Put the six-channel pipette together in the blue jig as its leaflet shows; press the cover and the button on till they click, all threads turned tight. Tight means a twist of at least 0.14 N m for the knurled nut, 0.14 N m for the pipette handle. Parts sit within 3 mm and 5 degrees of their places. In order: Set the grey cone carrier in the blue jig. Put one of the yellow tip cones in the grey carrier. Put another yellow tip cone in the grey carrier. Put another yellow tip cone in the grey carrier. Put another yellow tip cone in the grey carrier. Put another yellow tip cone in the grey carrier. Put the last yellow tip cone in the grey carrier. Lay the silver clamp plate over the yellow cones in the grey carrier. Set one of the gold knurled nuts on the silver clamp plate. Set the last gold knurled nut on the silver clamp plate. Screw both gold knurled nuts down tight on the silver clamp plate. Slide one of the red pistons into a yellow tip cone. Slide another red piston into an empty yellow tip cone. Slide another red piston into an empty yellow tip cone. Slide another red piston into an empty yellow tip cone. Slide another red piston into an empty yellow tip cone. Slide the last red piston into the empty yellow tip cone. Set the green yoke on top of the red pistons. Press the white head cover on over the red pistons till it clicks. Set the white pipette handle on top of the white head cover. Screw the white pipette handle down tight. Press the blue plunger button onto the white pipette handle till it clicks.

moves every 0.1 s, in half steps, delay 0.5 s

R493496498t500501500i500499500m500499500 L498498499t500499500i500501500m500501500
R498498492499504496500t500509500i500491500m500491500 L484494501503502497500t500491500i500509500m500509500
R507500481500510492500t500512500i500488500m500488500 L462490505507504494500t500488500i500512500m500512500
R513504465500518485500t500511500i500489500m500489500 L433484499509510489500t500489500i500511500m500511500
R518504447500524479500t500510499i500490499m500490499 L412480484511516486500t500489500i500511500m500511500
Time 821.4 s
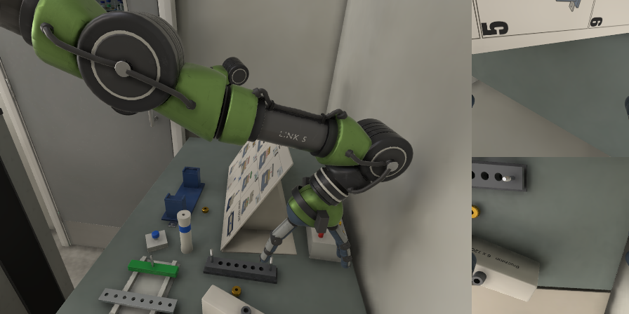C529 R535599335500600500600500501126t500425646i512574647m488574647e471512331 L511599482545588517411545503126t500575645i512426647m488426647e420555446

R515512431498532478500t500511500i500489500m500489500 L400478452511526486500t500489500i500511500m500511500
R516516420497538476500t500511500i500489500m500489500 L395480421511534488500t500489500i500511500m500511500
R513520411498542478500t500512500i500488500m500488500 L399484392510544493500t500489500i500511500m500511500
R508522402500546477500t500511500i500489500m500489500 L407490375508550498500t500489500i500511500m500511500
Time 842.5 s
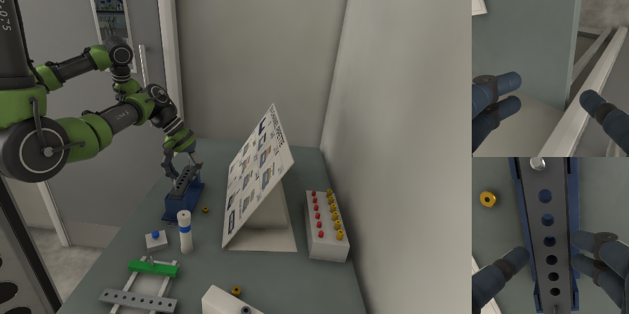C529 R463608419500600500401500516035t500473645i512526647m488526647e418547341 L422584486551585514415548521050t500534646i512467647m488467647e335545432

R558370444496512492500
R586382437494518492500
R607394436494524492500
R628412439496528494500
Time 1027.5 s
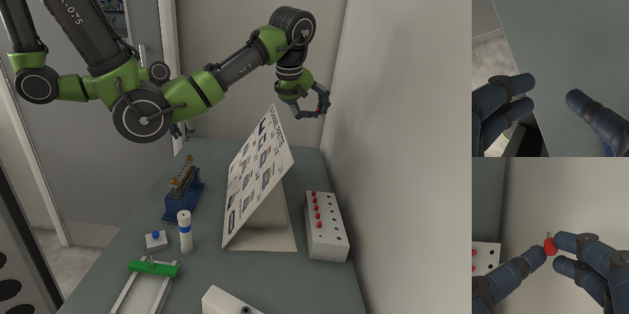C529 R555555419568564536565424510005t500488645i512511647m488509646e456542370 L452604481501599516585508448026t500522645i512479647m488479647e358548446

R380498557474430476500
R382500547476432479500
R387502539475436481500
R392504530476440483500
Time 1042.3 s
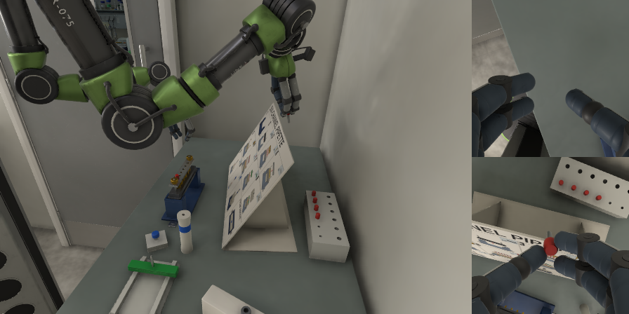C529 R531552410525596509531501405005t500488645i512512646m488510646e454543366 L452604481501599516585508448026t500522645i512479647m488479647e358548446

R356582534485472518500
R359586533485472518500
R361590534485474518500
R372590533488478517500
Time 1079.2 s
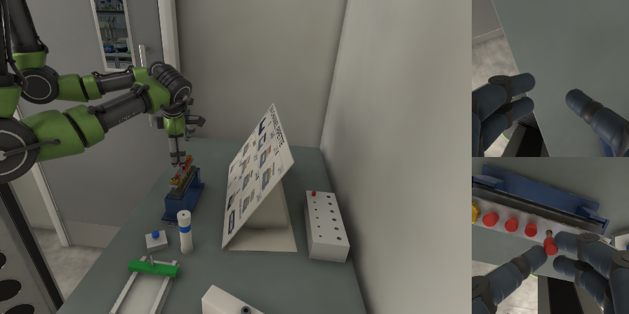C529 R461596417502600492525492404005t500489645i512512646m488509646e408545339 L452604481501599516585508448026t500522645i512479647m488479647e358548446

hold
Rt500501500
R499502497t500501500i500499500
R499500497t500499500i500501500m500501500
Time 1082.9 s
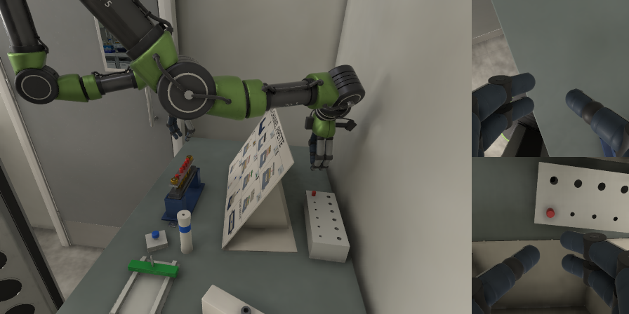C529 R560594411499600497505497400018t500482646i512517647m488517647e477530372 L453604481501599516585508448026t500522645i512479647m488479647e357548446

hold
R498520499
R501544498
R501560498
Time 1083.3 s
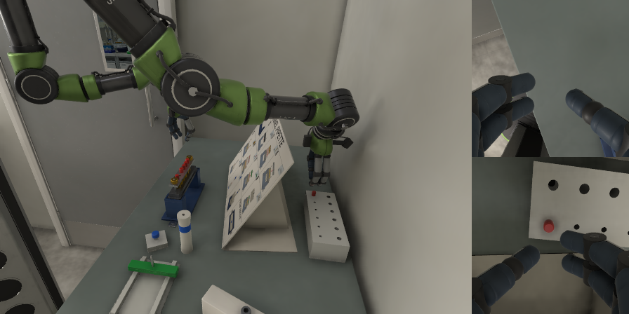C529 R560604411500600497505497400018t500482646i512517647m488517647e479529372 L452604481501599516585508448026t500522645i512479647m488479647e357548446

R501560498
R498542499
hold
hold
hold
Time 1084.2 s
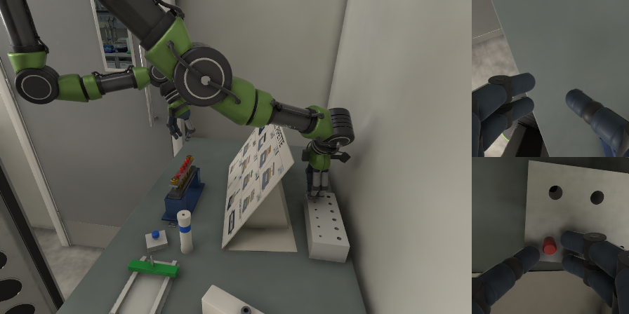C529 R561615411500600497505497400017t500482646i512517647m488517647e484524374 L453604481501599516585508448026t500522645i512479647m488479647e358548446

R496502499i500495500m500494500
Rt500502499i500499499m500498499
Rt500504499i500497499m500497499
hold
hold
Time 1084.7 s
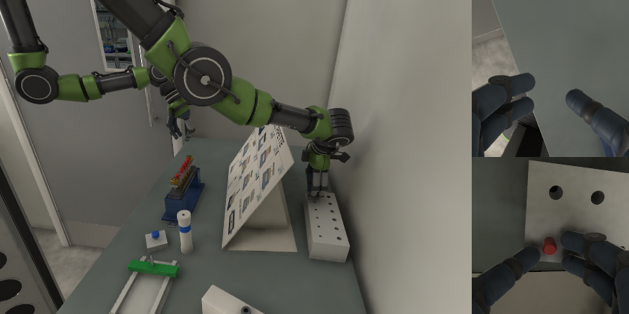C529 R561615411500600497505497400016t500483645i512516647m488516647e484524374 L452604481501599516585508448026t500522645i512479647m488479647e358548446

hold
R496500499
hold
hold
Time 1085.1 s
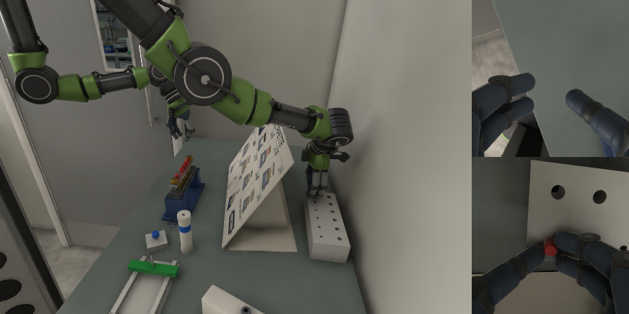C529 R561615411501600497505497400008t500487645i512513646m488511646e484524374 L452604481501599516585508448026t500522645i512479647m488479647e358548446

hold
hold
hold
R496480501
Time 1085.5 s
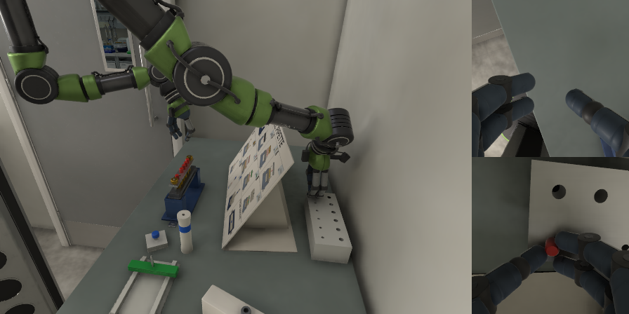C529 R561615410501600496505496400005t500489645i512513646m488509646e484524374 L452604481501599516585508448026t500522645i512479647m488479647e358548446

R496454501
R493414502i500496499m500499500
R489382500t500501499
R480356497503500499500
R470342496504500499500t500498501i500502501m500501501
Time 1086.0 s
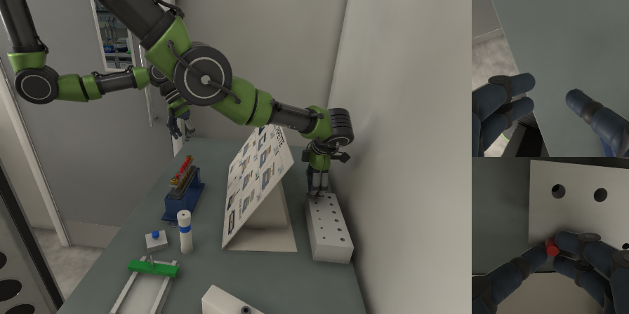C529 R561615410501600496505496400005t500489645i512513647m488509646e484524374 L452604481501599516585508448026t500522645i512479647m488479647e358548446

R462334495507498498500t500501500i500499500m500499500
R453334494508498496500
R443336493510496495500t500500501i500500501m500501500
R432346493510496495500t500499501
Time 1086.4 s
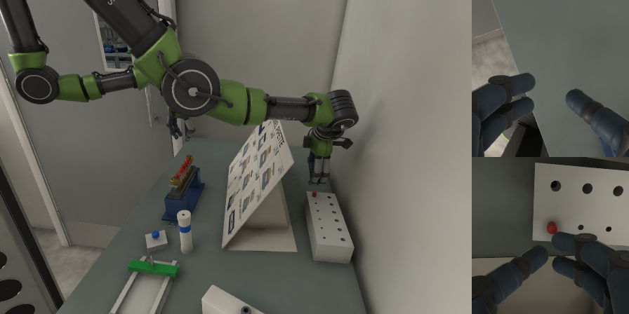C529 R560602411501600496505496400002t500490644i512509646m488508646e479529372 L452604481501599516585508448026t500522645i512479647m488479647e357548446

R421368495510496495500
R412394497510496495500
R401430499508496496500
R415462500505496498500
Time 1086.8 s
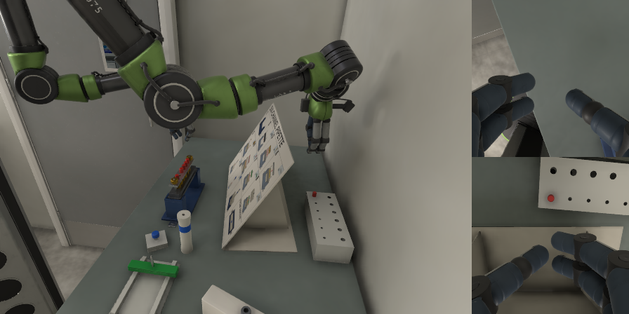C529 R554575410503600500506500400001t500490644i512509646m488508646e472534370 L452604481501599516585508448026t500522645i512479647m488479647e358548446

Ri500500499
R477496500
hold
hold
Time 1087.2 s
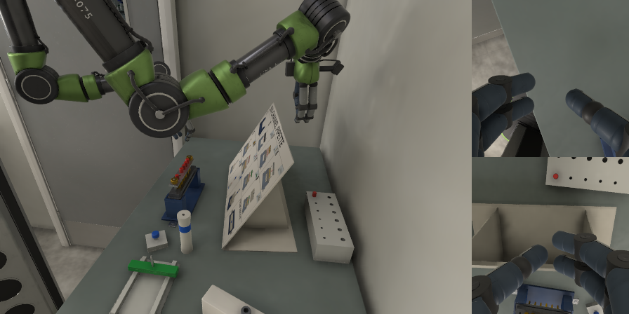C529 R542554409507600507508506401003t500489645i512510647m488509646e466538368 L452604481501599516585508448026t500522645i512479647m488479647e358548446

hold
R517488495499500496500t500492500i500508500m500508500
R534480493496500492500t500487500i500513500m500513500
R555478490494500487500
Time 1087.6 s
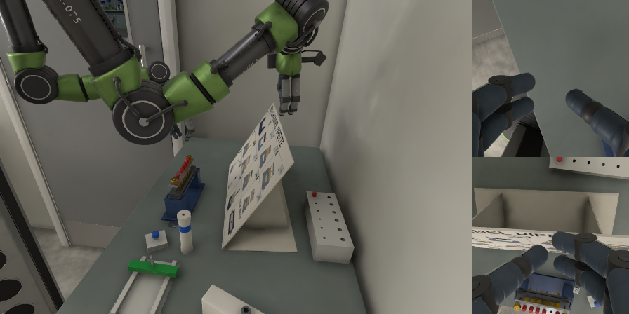C529 R533551409508599508510507401003t500489645i512510646m488510646e459541367 L452604481501599516585508448026t500522645i512479647m488479647e358548446

R565492489493500485500m500508500
R567516490491502482500
R563546490489502477500
R556576490488502474500
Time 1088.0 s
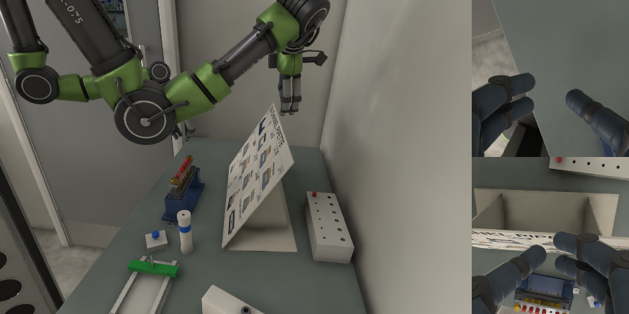C529 R535551409508599508510507401010t500486645i512513646m488513646e459541367 L452604481501599516585508448026t500522645i512479647m488479647e358548446

R550600490487500472500
R539598492488500474500
R527584495490500480500
R514550496
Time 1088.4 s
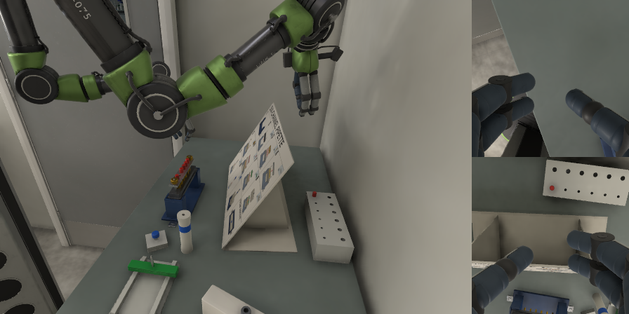C529 R546551407516599504510502401029t500476645i512523646m488523646e465538368 L452604481501599516585508448026t500522645i512479647m488479647e358548446

R505526498
hold
R498500499
hold
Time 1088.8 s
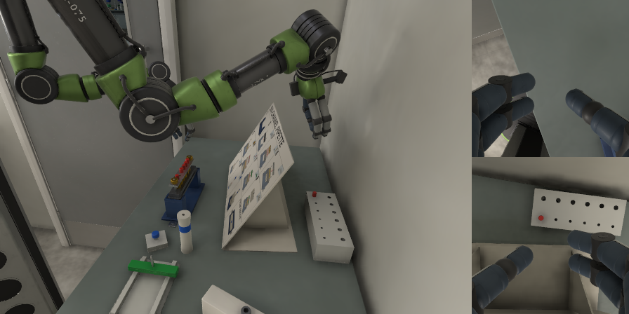C529 R554566406530595497509494401029t500476645i512523646m488523646e461540368 L452604481501599516585508448026t500522645i512479647m488479647e358548446

hold
R499518504501500504500t500505500i500496500m500495500
R504544508500498511500
R508580513501498522500t500505500i500496500
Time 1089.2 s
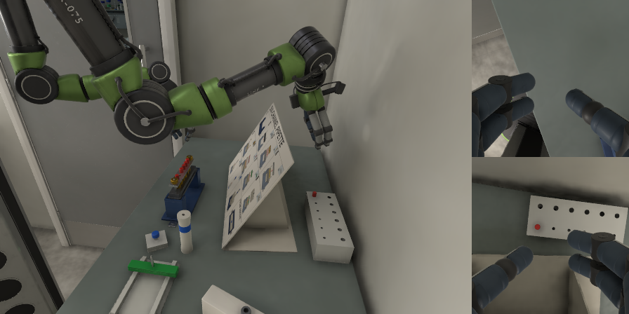C529 R556571405533594495509492401029t500476645i512523646m488523646e459541368 L452604481501599516585508448026t500522645i512479647m488479647e358548446

R514606515501496532500t500501500i500500501m500499500
R517626519501494540500t500506498i500496499m500496499
R517628519500494542500t500501500i500498500m500499500
R511610517501494534500t500504499i500496499m500497499
R506584513502496524500t500498501i500499501m500500501
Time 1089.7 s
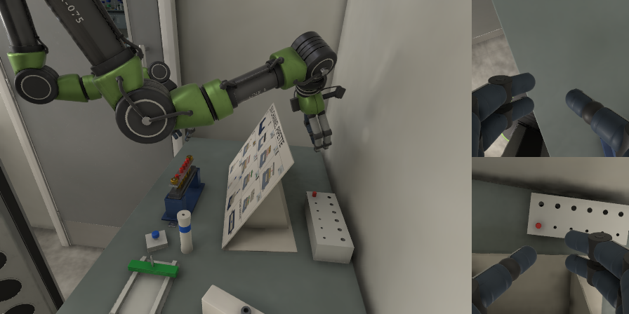C529 R556575406530595495509492401022t500480645i512520646m488519646e460541368 L452604481501599516585508448026t500522645i512479647m488479647e358548446

R500550506502498513500
hold
hold
hold
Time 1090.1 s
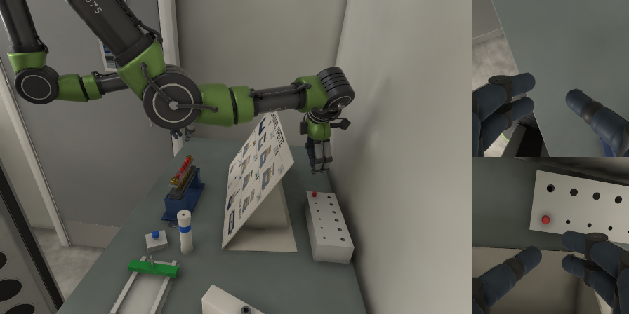C529 R559595409509600496514495401016t500484645i512517646m488517646e471534371 L452604481501599516585508448026t500522645i512479647m488479647e358548446

hold
hold
R501514498
R502528494
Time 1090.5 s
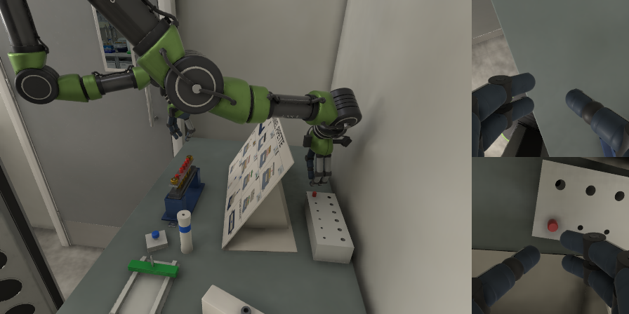C529 R560604410500600497515497401017t500482645i512517647m488517647e481528373 L452604481501599516585508448026t500522645i512479647m488479647e357548446

R503542492
R503546492
R499546496
R499540497
R496526499
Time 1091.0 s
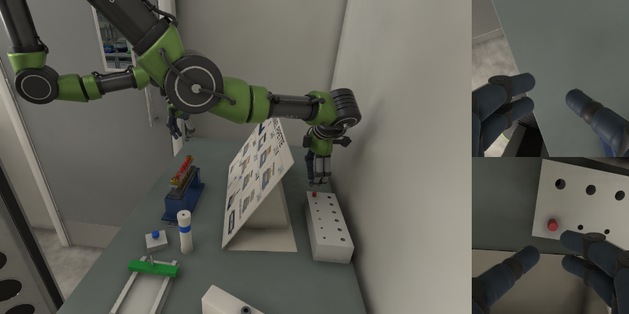C529 R560604411501600497515497401018t500482645i512517647m488517647e481528373 L452604481501599516585508448026t500522645i512479647m488479647e358548446

hold
hold
hold
hold
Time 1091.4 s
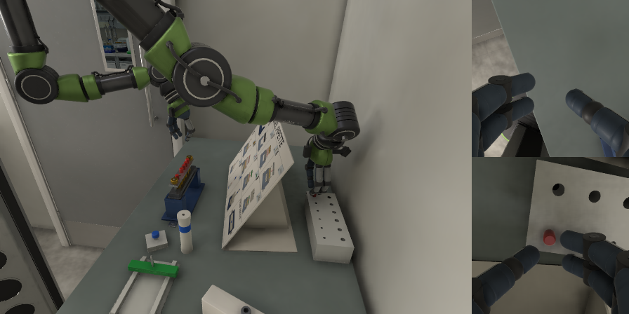C529 R561612409500600497515497401018t500482645i512517647m488517647e485524373 L452604481501599516585508448026t500522645i512479647m488479647e357548446

hold
Rt500504500i500494499m500494499
R496502499
Rt500504500i500494500m500494500
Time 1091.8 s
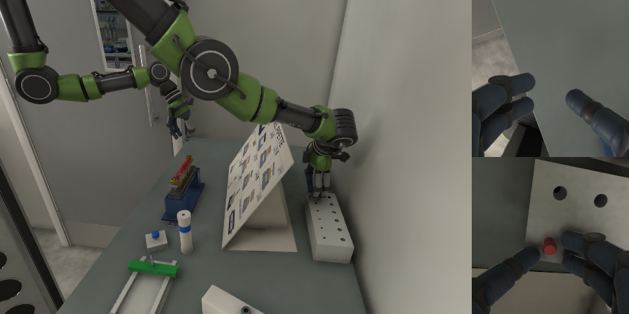C529 R561615409501600497515497401017t500482645i512517647m488517647e487522374 L452604481501599516585508448026t500522645i512479647m488479647e357548446

Rt500505500
Rt500502500i500499500m500500499
Rt500503499i500499499m500500499
Rt500504498i500496498m500498499
hold
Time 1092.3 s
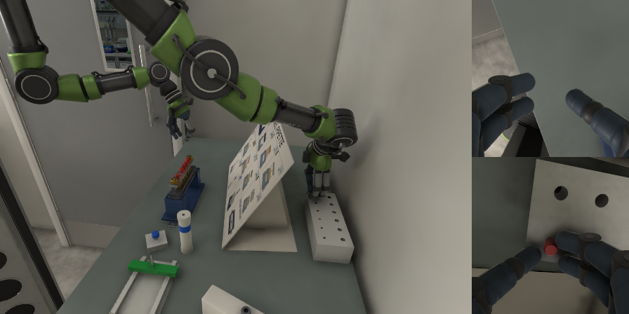C529 R561615410501600497515497401011t500484645i512512646m488512646e487522374 L452604481501599516585508448026t500522645i512479647m488479647e358548446

Ri500497499
Rt500503500
R494498498
R494496498
R494492498
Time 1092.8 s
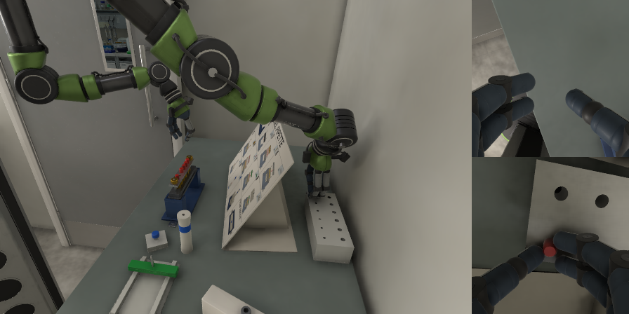C529 R561615410501600497515497401007t500486645i512511646m488510646e488521374 L452604481501599516585508448026t500522645i512479647m488479647e358548446

R494488498
R496482499
R496480499
R496476499
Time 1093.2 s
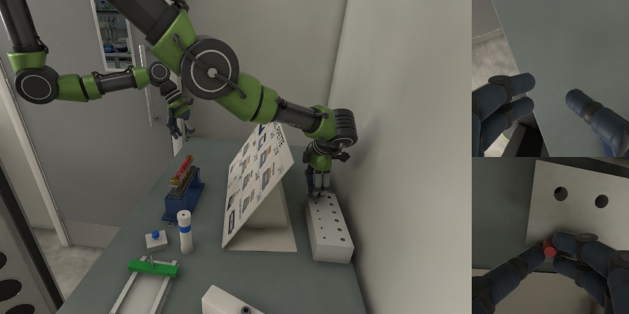C529 R561615410501600497515497401005t500487645i512511646m488509646e488521374 L452604481501599516585508448026t500522645i512479647m488479647e358548446

R496472499
R497470501
R496470501
R497474501
